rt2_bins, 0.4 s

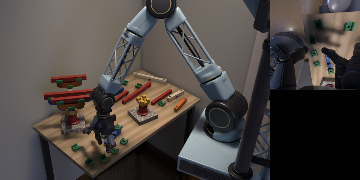R 562 148 86, 3 -2 -100, 91 -40 3, 43, tips 0 -34 176, 30 124 158, 0 32 178, -30 124 157. Camera -102 1186 1226, 36 -74 -56, -89 -45 1

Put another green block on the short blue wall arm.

0 126 139 116 128 129 123 183 128 128 128 128 129 127 128 128 128 128 128 128
